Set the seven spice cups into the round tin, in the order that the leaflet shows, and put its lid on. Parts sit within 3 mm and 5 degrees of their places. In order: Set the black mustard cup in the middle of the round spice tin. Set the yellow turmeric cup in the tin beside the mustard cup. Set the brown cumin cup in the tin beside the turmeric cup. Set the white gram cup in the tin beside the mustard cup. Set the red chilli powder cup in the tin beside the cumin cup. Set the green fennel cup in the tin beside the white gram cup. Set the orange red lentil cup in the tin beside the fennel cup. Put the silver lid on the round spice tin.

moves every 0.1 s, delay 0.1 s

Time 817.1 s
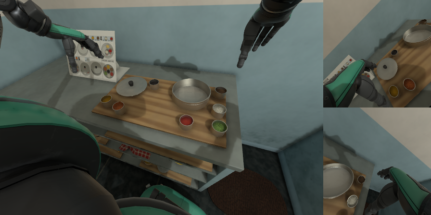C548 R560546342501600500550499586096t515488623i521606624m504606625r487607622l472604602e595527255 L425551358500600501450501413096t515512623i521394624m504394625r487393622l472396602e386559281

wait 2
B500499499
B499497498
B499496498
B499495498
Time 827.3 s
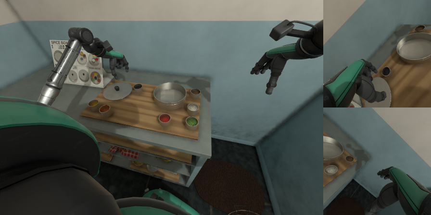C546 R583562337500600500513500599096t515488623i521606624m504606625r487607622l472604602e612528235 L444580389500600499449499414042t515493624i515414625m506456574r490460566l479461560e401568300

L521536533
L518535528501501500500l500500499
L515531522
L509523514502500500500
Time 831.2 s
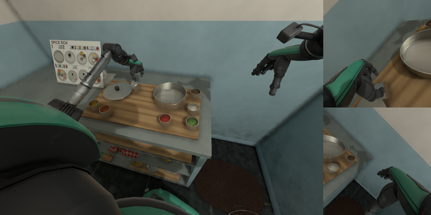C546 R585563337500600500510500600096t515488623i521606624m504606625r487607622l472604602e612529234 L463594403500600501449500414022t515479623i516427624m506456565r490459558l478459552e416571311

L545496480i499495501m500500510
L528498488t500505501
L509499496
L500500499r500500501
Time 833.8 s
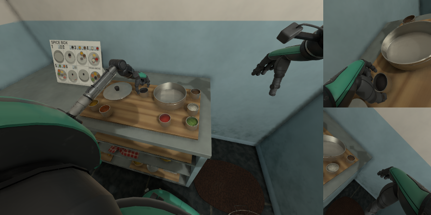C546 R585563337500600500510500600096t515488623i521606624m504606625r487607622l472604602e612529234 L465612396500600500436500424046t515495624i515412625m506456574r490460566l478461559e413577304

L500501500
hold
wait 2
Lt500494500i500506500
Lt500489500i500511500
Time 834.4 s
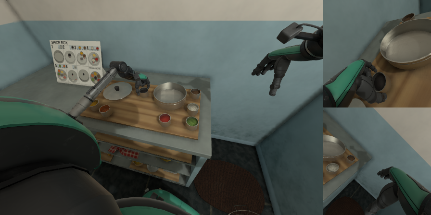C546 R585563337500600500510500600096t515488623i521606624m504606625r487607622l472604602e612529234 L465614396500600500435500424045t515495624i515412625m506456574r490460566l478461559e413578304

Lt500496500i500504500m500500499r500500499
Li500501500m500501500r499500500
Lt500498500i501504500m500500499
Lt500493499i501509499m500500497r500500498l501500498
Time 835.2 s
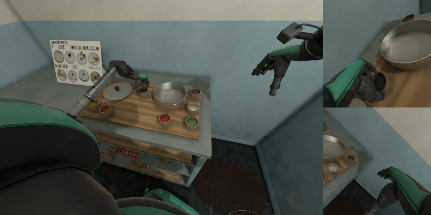C546 R585563337500600500510500600096t515488623i521606624m504606625r487607622l472604602e612529234 L465610396500600500436500424035t515489624i515420625m506456571r491460563l479460556e413576305

L509461497m500500497l500500498
L526463492m500500497r500500497l500500498
L541474488
L550486487m500500497r500499497l500499498
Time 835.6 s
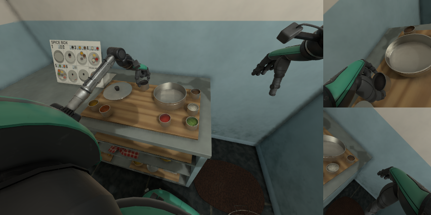C546 R585563337500600500510500600096t515488623i521606624m504606625r487607622l472604602e612529234 L472595394500600500436500424035t515488625i515420625m506456567r490460560l479460554e416573309

L553495486
L554499485
L549501486t500491499m500499498r499499499l500499498
L541503488
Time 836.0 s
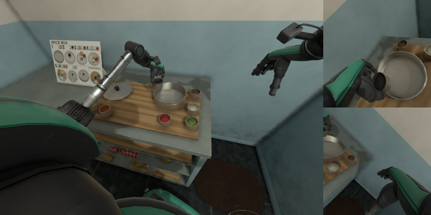C546 R585563337500600500510500600096t515488623i521606624m504606625r487607622l472604602e612529234 L495593388500600499436499424035t515488625i515420625m506456564r491459557l479459552e427576313

L530505491
L519508494r500499499
L509507497
hold
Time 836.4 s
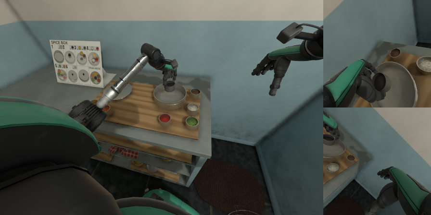C546 R585563337500600500510500600096t515488623i521606624m504606625r487607622l472604602e612529234 L506596385500600500436499424035t515488624i515420625m506455563r490458557l478458551e432578314

hold
hold
hold
hold
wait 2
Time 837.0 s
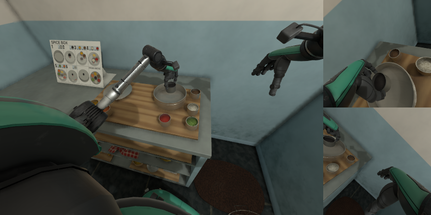C546 R585563337500600500510500600096t515488623i521606624m504606625r487607622l472604602e612529234 L507597385500600500436500424035t515488624i515420625m506455563r490458556l478458551e432578314

L498503501
L496507502
L496513501
L499518500
L500521500
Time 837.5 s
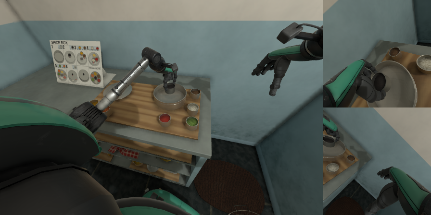C546 R585563337500600500510500600096t515488623i521606624m504606625r487607622l472604602e612529234 L505600385500600499436500424035t515488624i515420625m506455563r490458556l478458551e432579313

L500523500
L500521499
L500517499
L500512499501500500500
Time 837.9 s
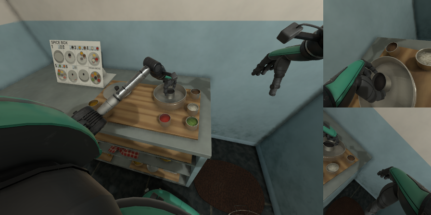C546 R585563337500600500510500600096t515488623i521606624m504606625r487607622l472604602e612529234 L505609385500600499436499424035t515488624i515420625m506455563r490458556l478458551e431582310

L500507500
hold
hold
hold
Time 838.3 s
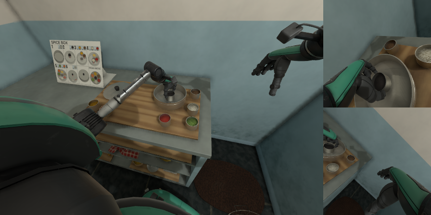C546 R585563337500600500510500600096t515488623i521606624m504606625r487607622l472604602e612529234 L506613386500600500436500424035t515488624i515420625m506455563r490458556l478458551e431583309

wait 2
Lt500495500i501504500
Lt500501500i500501500
L500501500i500499500
Lt500502500i500499500
Lt500502500i500498500
Lt500502500i500498500
Li500498500
Lt501500500i500498500m500501505r500500503l500502504
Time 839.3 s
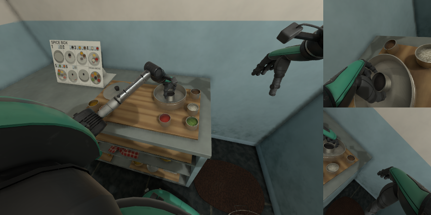C546 R585563337500600500510500600096t515488623i521606624m504606625r487607622l472604602e612529234 L506613386500600500436500424040t515492624i515417625m506455563r490458556l478458551e431583309

L500497499t500499500m500502507r500501504l500501503
L500492499m500502508r500500505l501502505
L500485500m500500506r500500504
L500477500500501500500m500499504r500500504l500500502
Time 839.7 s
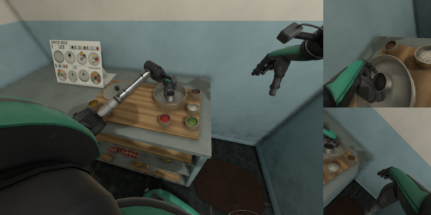C546 R585563337500600500510500600096t515488623i521606624m504606625r487607622l472604602e612529234 L506611385500600500436500424039t515491624i515416625m506458571r490458561l479460555e431583310

L491474499500502500500r500500502l500500502
L477477498500504500500m500500502r500500502
L463484496499506500500m500500501l500500502
L453491494499507500500r500501501l500500502
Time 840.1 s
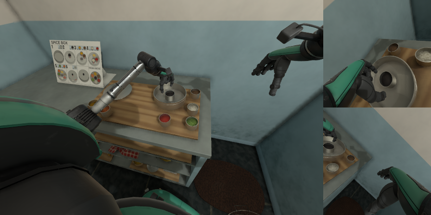C546 R585563337500600500510500600096t515488623i521606624m504606625r487607622l472604602e612529234 L499601385500600501432500426039t515491624i515416625m506457574r490458564l478461558e427580311

L448496493499507500500r500501501
L446499493500507500500
L446500494500506500500r500501501
L446501494499506500500e471491479
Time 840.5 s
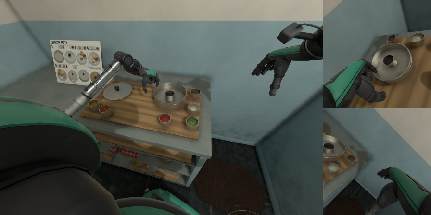C546 R585563337500600500510500600096t515488623i521606624m504606625r487607622l472604602e612529234 L477600382500600501425501434039t515491624i515416625m506457574r490459565l478461559e411575304

L447500494499507500500l501500500e477494479
L447501494499507500500e481497479
L446501494499506500500e485499481
L446501493499506501500e489501483
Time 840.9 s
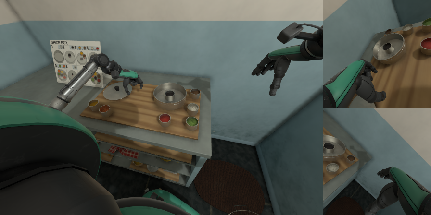C546 R585563337500600500510500600096t515488623i521606624m504606625r487607622l472604602e612529234 L451599379501600501418501442039t515491624i515416625m506457574r490460566l479461559e398572292

L446500493499506501500
L446500494499507500500
L446501494499507500500
L446501493499506501500
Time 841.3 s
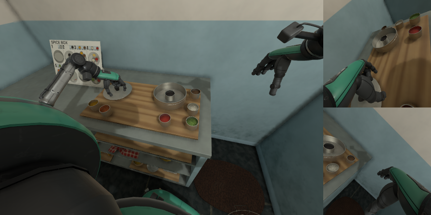C546 R585562337500600500510500600096t515488623i521606624m504606625r487607622l472604602e612529234 L431599376501600501414501450039t515491624i515416625m506457574r490460566l479461559e396573288

L446501493499506501500
L446502494499507501500
L449503494500507501500
L454506494500506500500
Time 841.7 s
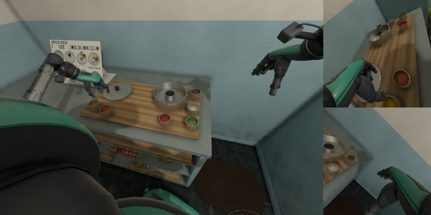C546 R585563337500600500510500600096t515488623i521606624m504606625r487607622l472604602e612529234 L408600374500600500409500459039t515491624i515416625m506457574r490460566l479461559e394571286

L465509495499505500500
L479511497499505501500
L490510499
hold
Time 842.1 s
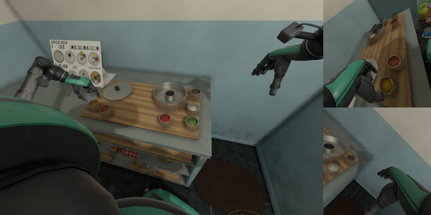C546 R585563337500600500510500600096t515488623i521606624m504606625r487607622l472604602e612529234 L396603372501600500406501466039t515491624i515416625m506457574r490460566l479461559e393567288

hold
L500500499500501500500
hold
hold
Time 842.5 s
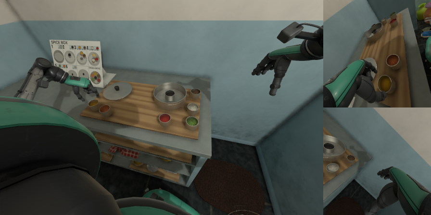C546 R585563337500600500510500600096t515488623i521606624m504606625r487607622l472604602e612529234 L395604372500600500406500467039t515491624i515416625m506457574r490460566l479461559e393567288

hold
L500504499t500504500i500496500
L500510498
L499517498
L499520499
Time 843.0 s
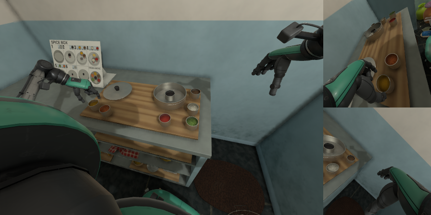C546 R585563337500600500510500600096t515488623i521606624m504606625r487607622l472604602e612529234 L395608371500600500406500467045t515494624i515412625m506457574r490460566l479461559e393569288

L500516500
L500511500
L500505500
hold
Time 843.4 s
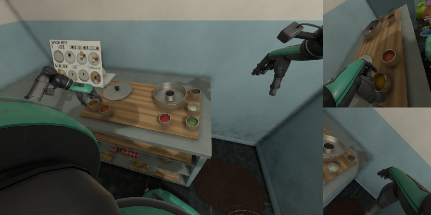C546 R585563337500600500510500600096t515488623i521606624m504606625r487607622l472604602e612529234 L395613371500600500406500467045t515494624i515412625m506457574r490460566l479461559e394570288

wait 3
Lt500494500i500506500
Lt500489500i500511500
Lt500496500i500505500m500500499
Li500501500m500499500
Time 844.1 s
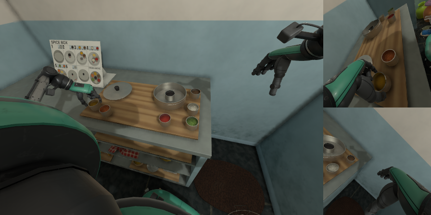C546 R585563337500600500510500600096t515488623i521606624m504606625r487607622l472604602e612529234 L395613371500600500406500467037t515489624i515418625m506457574r490460566l479461559e394570288

Lt500499500i501504500
Lt500493500i501509500m500500498r500499498l500500498
L500496500t501492499i501509499m500500497r500500497
L500489500t501490499i501509499m500500497r500500497l501500497
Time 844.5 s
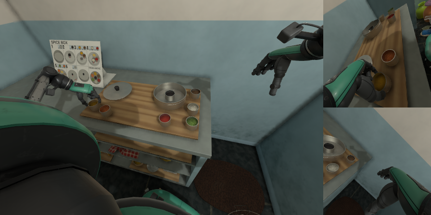C546 R585563337500600500510500600096t515488623i521606624m504606625r487607622l472604602e612529234 L395613371500600500406500467035t515489625i515421625m506456573r490459565l479461558e394570288

L500477500m500500497r500500497
L500465499500501500500m500500497r500500497l501500498e494487502
L510461502500502500500m500500497r500500497l500500498e494485504
L527464507500503500500
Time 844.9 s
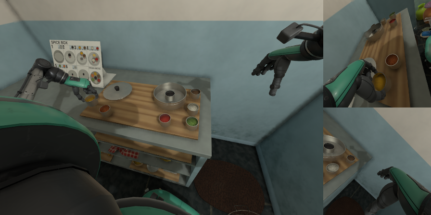C546 R585563337500600500510500600096t515488623i521606624m504606625r487607622l472604602e612529234 L395602372500600501405500467035t515488624i515421625m506456569r490460561l479461555e393568288

L540475510499503500500m500500497r500500497l500500498
L549486513500503500500
L553495514500504500500m500500497r500499498l500499498
L554499513500504499500
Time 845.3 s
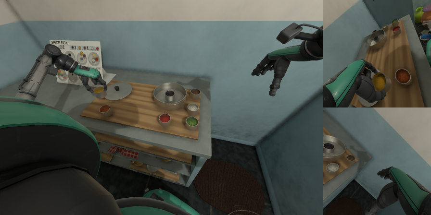C546 R585563337500600500510500600096t515488623i521606624m504606625r487607622l472604602e612529234 L416593377499600500404499473035t515488624i515421625m506456565r491460558l479460553e393563293

L554499513500503499500m500499498r499499499l500499499
L554500514501503499500
L554499514501503499500m500499499r499499499l500499499
L554500514501503499500
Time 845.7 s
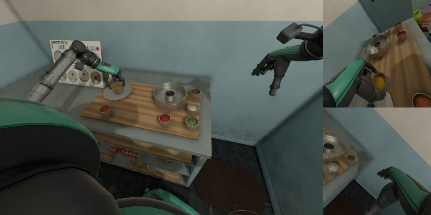C546 R585563337500600500510500600096t515488623i521606624m504606625r487607622l472604602e612529234 L437593382499600499403499477035t515488624i515421625m506455563r490459557l478459552e397561299

L554500514501503499500
L555500515501503499500r500498499
L555499515501503499500
L556499514501504500500
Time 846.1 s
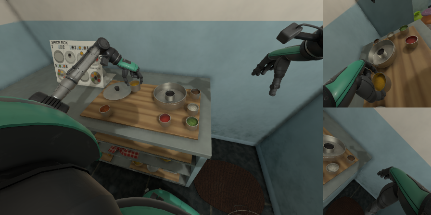C546 R585563337500600500510500600096t515488623i521606624m504606625r487607622l472604602e612529234 L460593388500600499402500482035t515488624i515421625m506455563r490457556l478458551e408563309

L556499514501504500500
L555499514501503499500
L554499514501503499500
L554500514501503500500
